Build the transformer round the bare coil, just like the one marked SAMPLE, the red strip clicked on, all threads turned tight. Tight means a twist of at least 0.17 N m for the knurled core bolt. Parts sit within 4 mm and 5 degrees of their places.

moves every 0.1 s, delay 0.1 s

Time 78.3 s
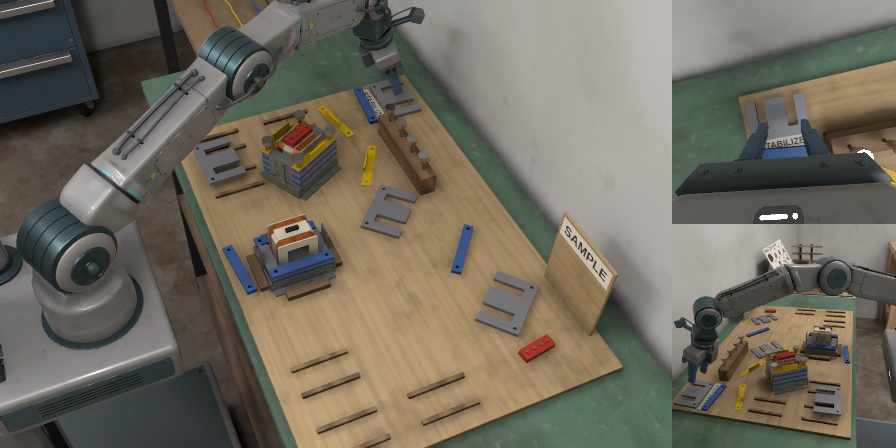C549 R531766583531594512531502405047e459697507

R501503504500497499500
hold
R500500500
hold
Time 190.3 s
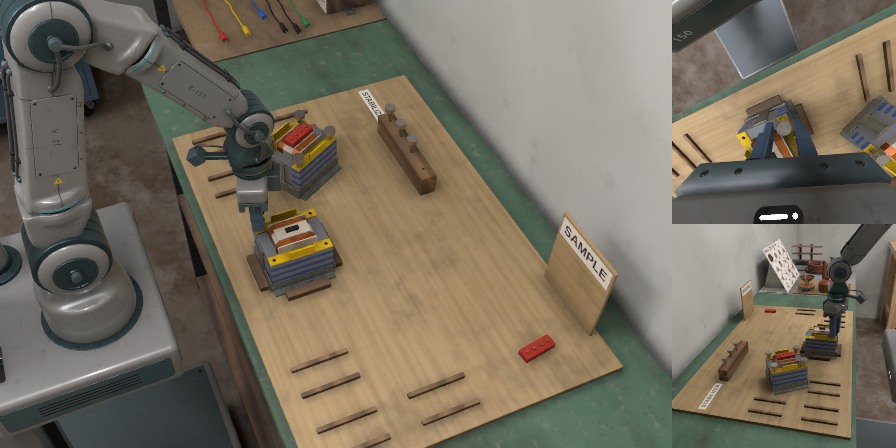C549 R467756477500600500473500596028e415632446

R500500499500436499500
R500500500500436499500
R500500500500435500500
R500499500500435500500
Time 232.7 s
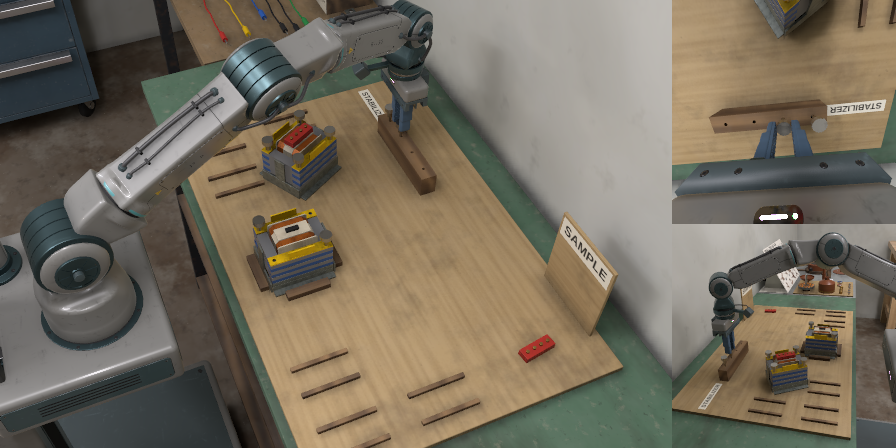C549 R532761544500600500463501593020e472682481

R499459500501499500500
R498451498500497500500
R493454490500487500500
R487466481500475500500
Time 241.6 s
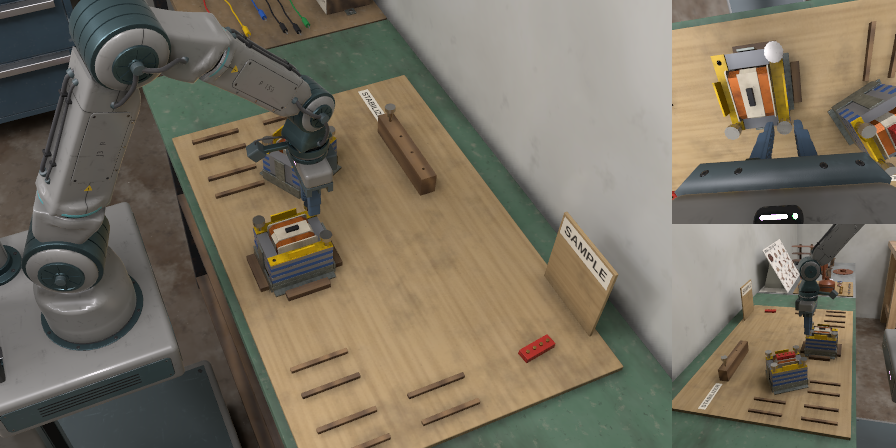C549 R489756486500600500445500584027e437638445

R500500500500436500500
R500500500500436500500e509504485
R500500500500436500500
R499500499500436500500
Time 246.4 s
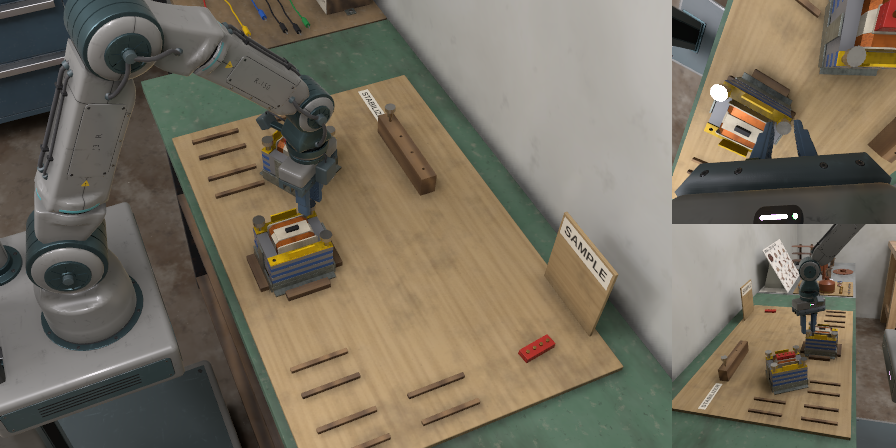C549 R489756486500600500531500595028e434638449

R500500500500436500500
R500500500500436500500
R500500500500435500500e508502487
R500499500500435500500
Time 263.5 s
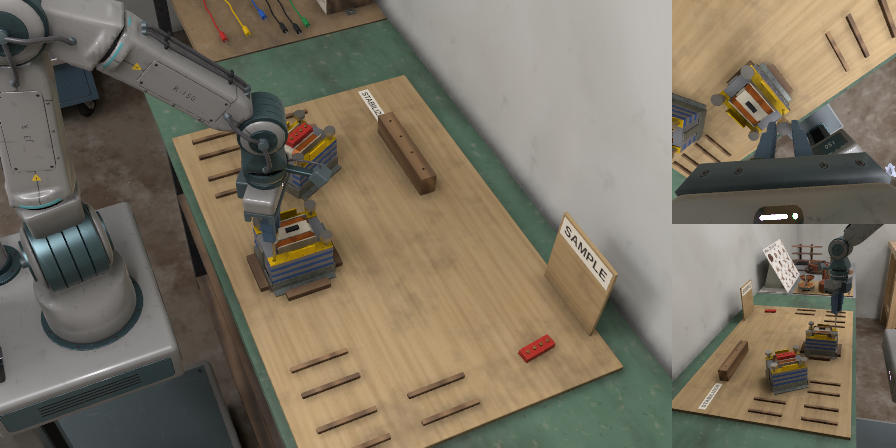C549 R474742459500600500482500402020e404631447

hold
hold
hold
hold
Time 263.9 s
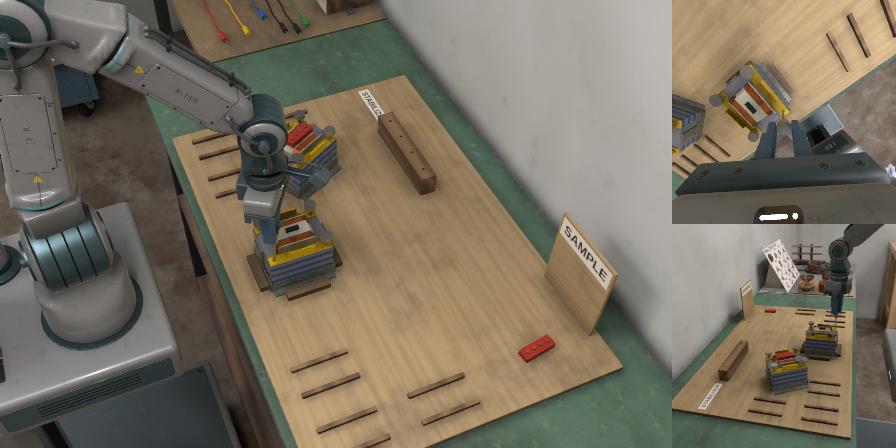C549 R474743459500600500482500402020e405631447

R500505500
R500510501
R500515501e521502466
R500516502e524503466
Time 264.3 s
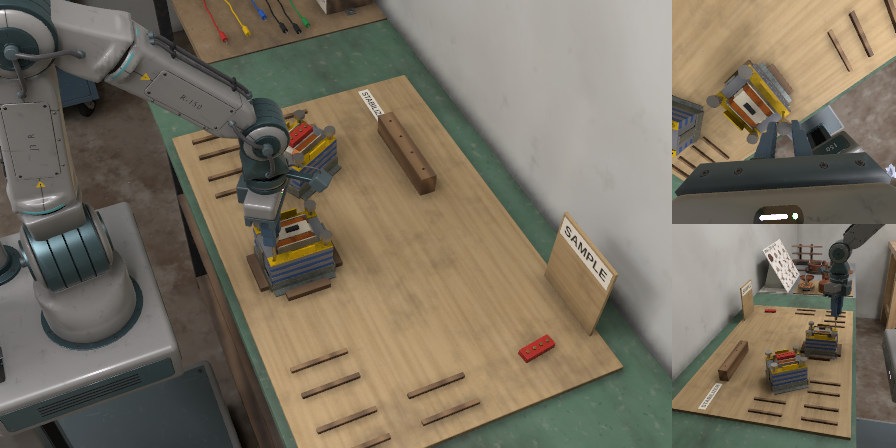C549 R474746459500600500482500402020e410631438

R500517503e524505472
R500517502
R500515501501500500500
R500512501
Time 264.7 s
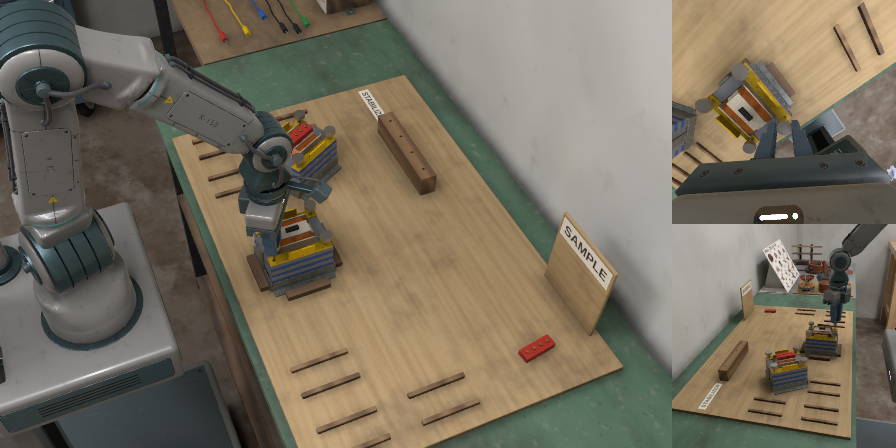C549 R474753459500600499482499402020e419633429

R500508500
R500505501501504500500
R500502501501525500500
R501501501500548500500
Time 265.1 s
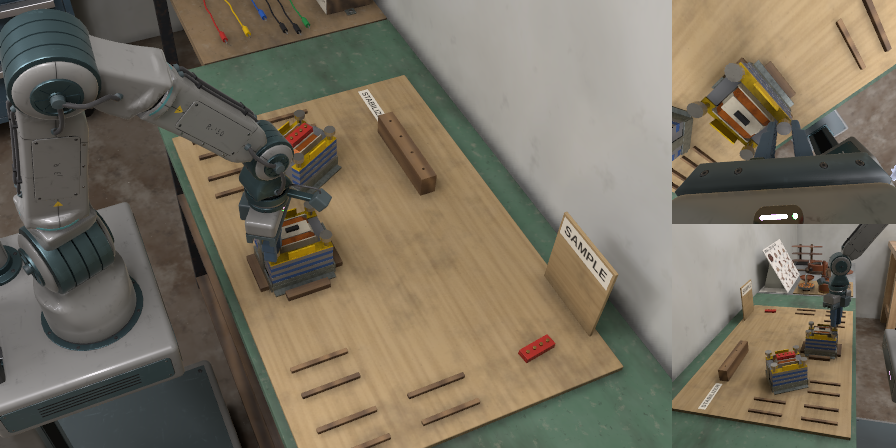C549 R474755459500600500470500405020e421634428

R501501501500561500500
R501501501500564499500
R501501501500565499500
R501501501500565500500
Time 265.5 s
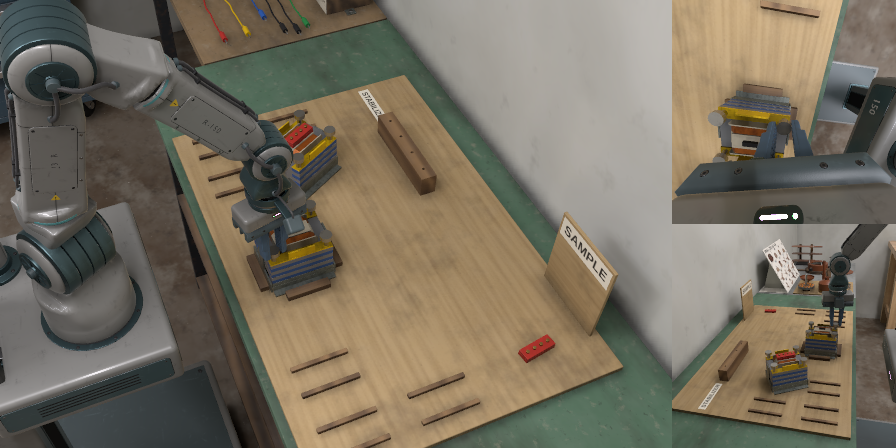C549 R474755459500600500408500461020e419633434

R501501501501565500500
R501501501501565500500
R501501501500565500500
R501500501500564500500
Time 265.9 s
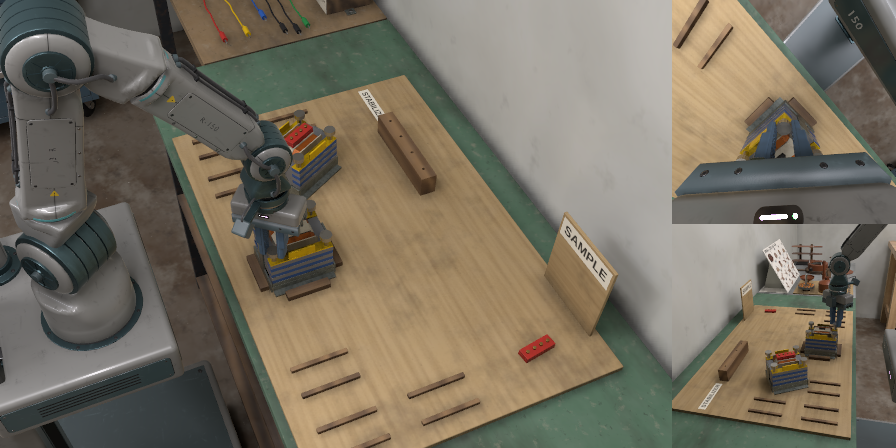C549 R474755459500600500412500548020e418633436

R501500501500564500500
R501500501500565499500
R501500501500565499500
R501500501500565499500
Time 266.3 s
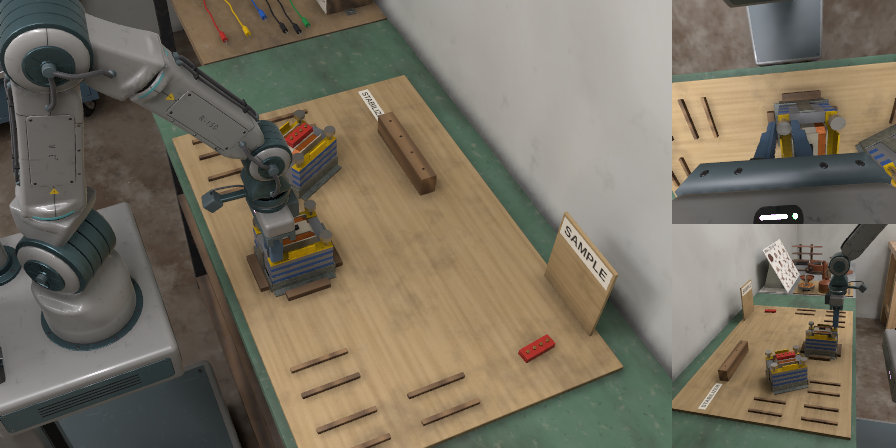C549 R474755459500600500483500599020e418632438

R501500501501565500500
R501500501501565500500
R501500501501564500500
R501500501500564499500
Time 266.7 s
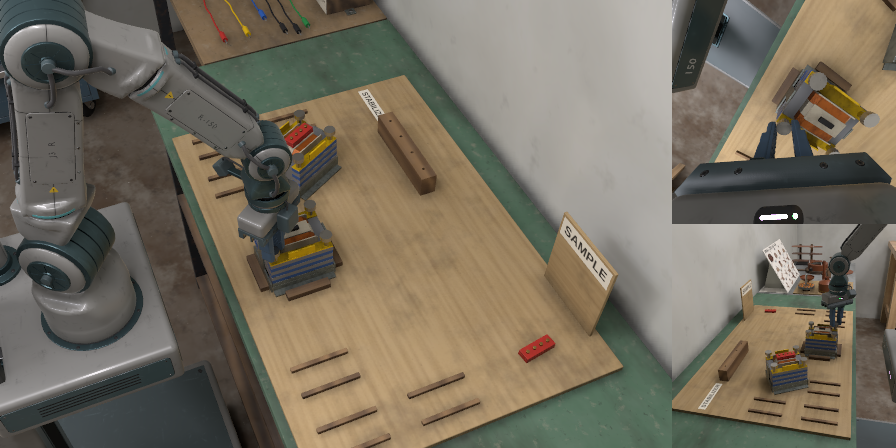C549 R474755459500600500566500575020e417632439

R501500501500565499500
R501500501500565500500
R501500501501565500500
R501500501501565499500
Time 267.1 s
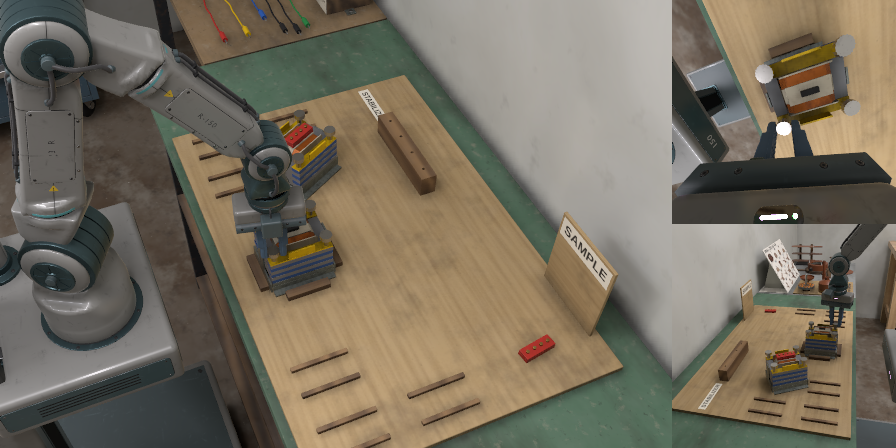C549 R474755459499600499600500495020e417632440

R501500501501565499500
R501500501500561500500
R501500501500540500500
hold
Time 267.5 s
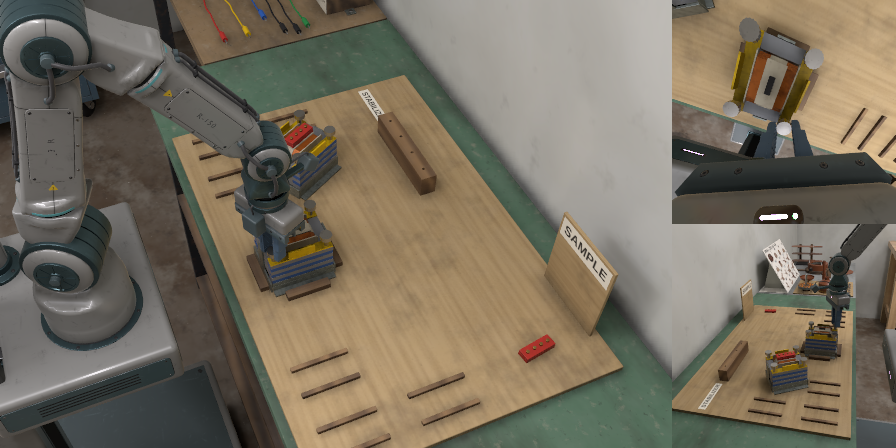C549 R474755459499600499567500426020e417632441

hold
hold
R501500501500475499510e501500496
R501500501500450499507
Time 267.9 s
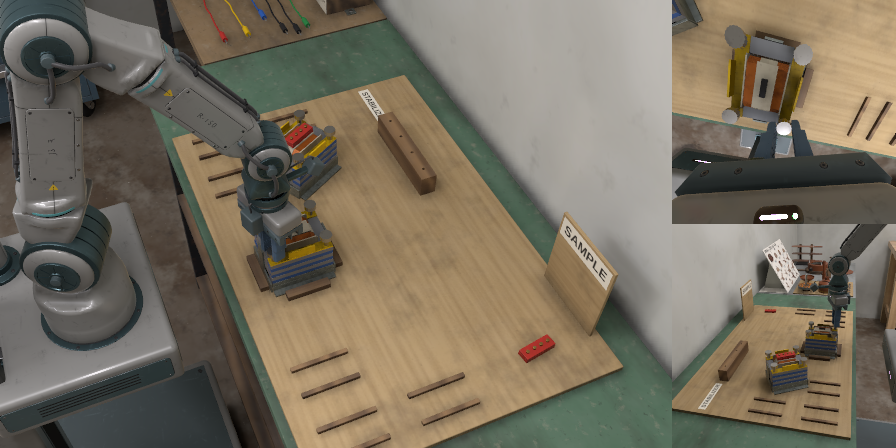C549 R474755459499600499573500432022e417632440

R501500501501437500500
R500500501500436500500
R500500500500436500500
R500500500500435500500
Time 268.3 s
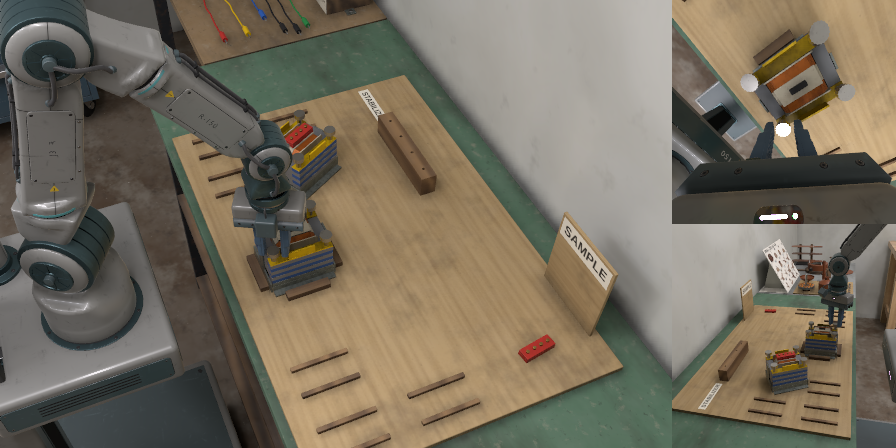C549 R474756460500600500599500513027e417632439

R500500499500435500500
R500500500500436500500
R499500500500436500500
R500500500500436500500
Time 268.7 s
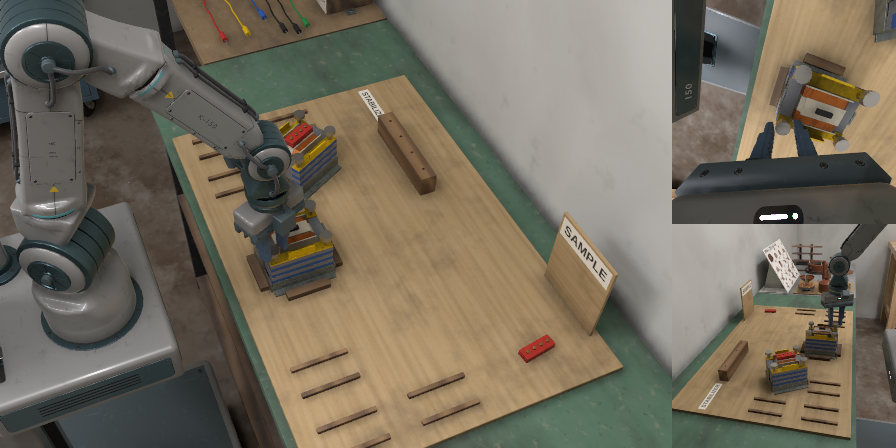C549 R474756460500600500551500586027e417632439

R500500500500435500500
R500500500500435500500e502501494
R500500500499436500500
R500500499499436500500
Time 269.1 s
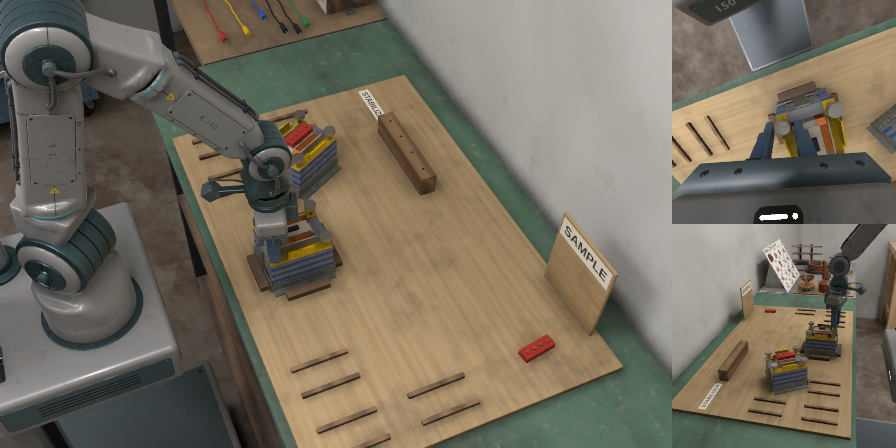C549 R474756459500600500464500593027e418632437

R500500500500436500500
R500500500500436500500
R500500500500436500500
R500500500500435500500
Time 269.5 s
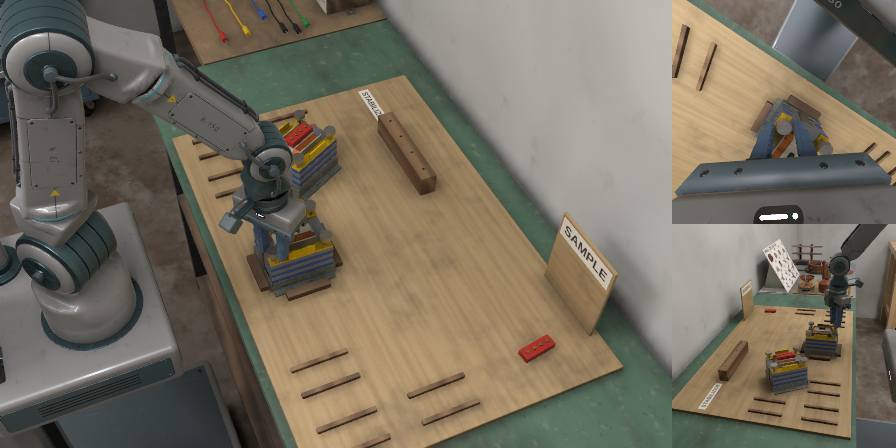C549 R474756459500600500405500531027e418633436

R500500500500435500500e502501492
R500500500500436500500
R500500500500436500500
R500500500500436500500
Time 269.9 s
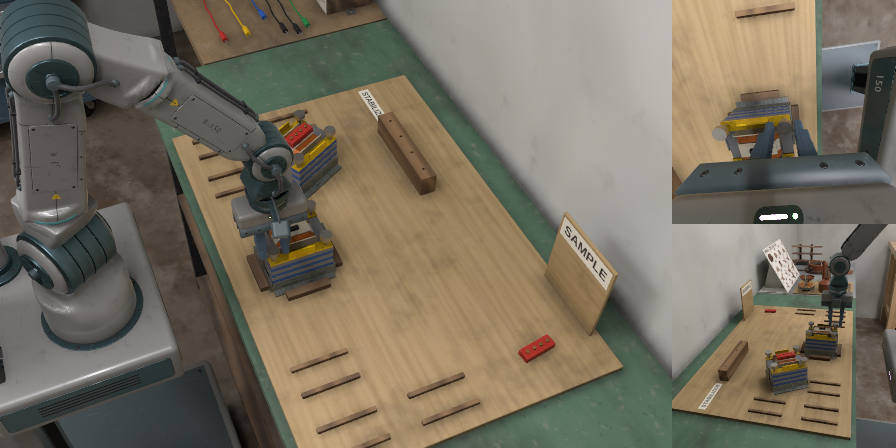C549 R474756459500600500417500444027e420633433

R500500500500436500500e504501487
R499500500500444500485
R500500500500485500500
R500500501500532499500
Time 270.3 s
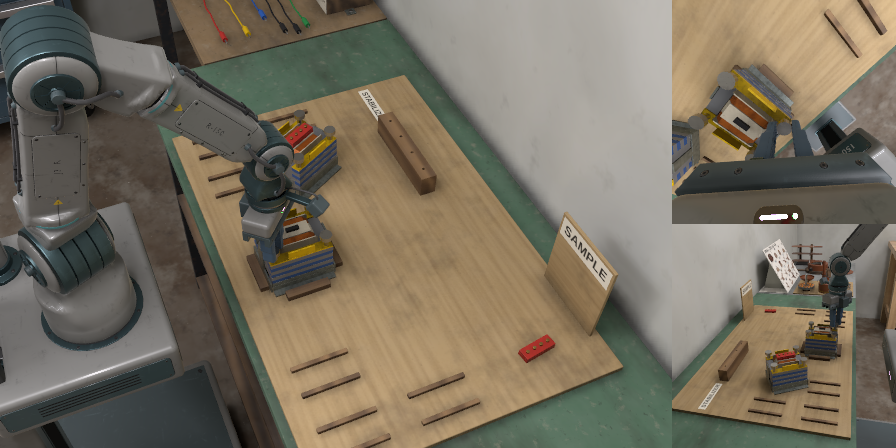C549 R474756459499600500468500405020e421634429

R501500501500559499500
R501500501500565500500
R501500501501565500500
R500499501501565500490
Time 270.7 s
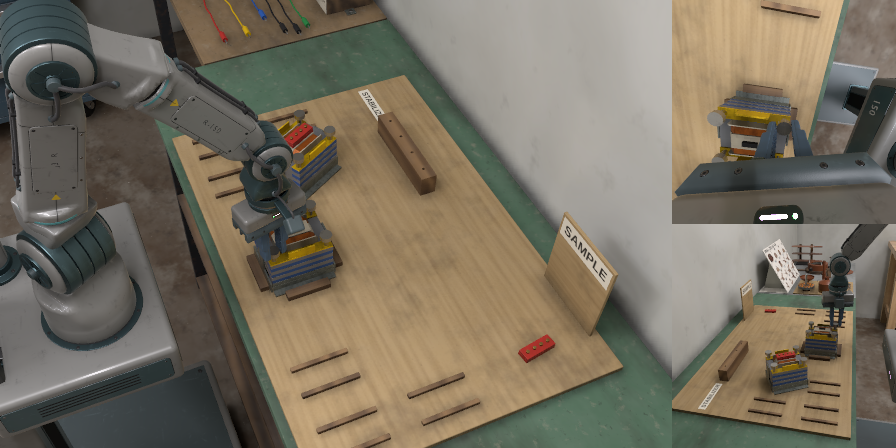C549 R474756459500600500408500461020e419633434

R500499501500565500500
R500499501500566500500
R500499501500566500500
R500499501500565500500
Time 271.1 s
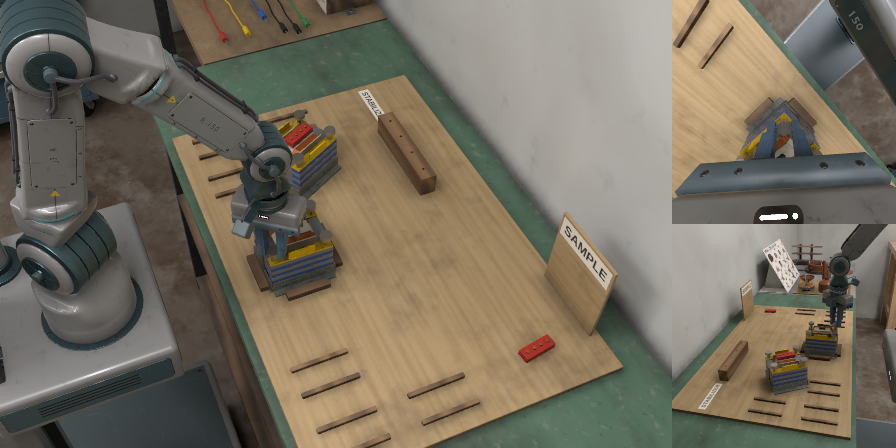C549 R474756459500600500412500548020e418633436

R500499500500564500500
R500499500500564500500
R500499500500564499500
R500499501500564499500
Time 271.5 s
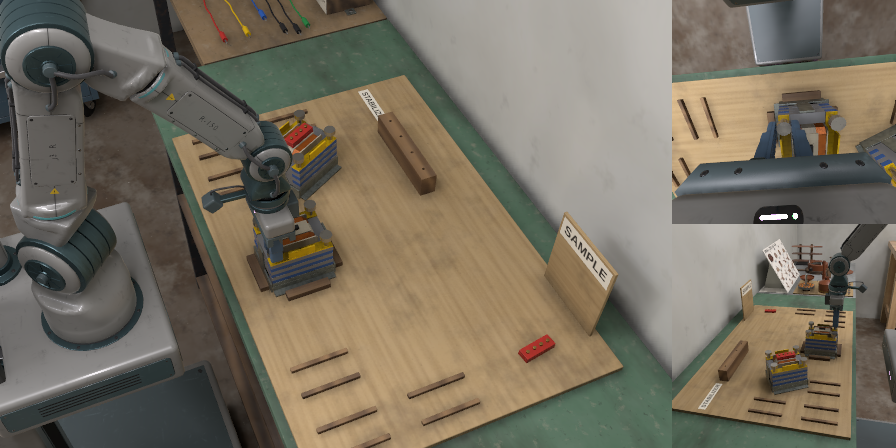C549 R474756459500600500483500599020e418632438

R500499501500565500500
R500499501501565500500
R500499501501564500500
R500499501501564500500
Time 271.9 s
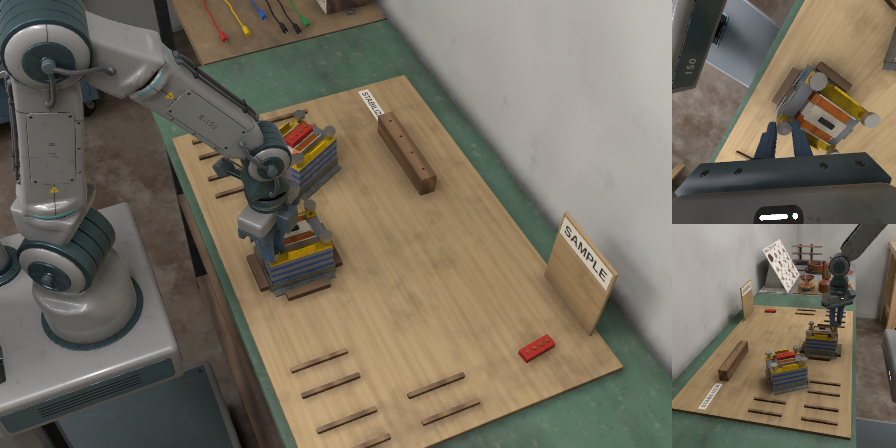C549 R474756459500600499566500575020e417632439

R500499500501564500500
R500499500500564500500
R500499500500565500500
R500499500500565500500
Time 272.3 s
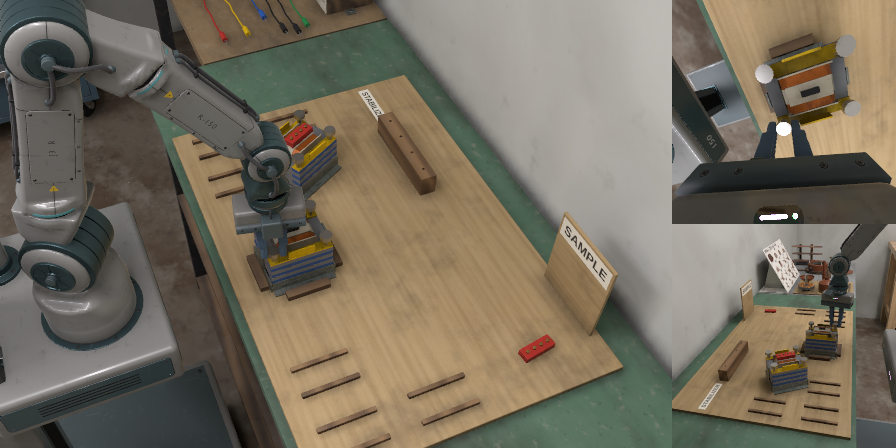C549 R474756459500600500600500495020e417632440

R500499500500564500500
R500499500500560500500
R500499500500539500500
R500499500500516500500
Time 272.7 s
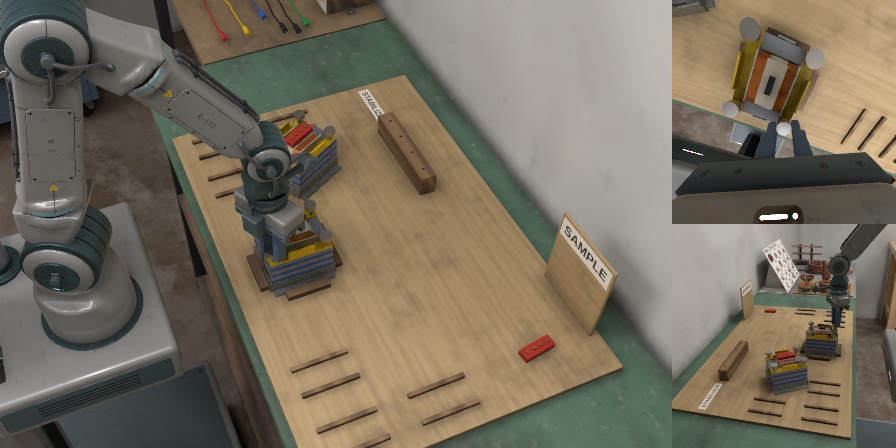C549 R474756459500600500568500426020e417632441

R500499500500503500500
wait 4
R500498500
hold
hold
R500498500500475500510
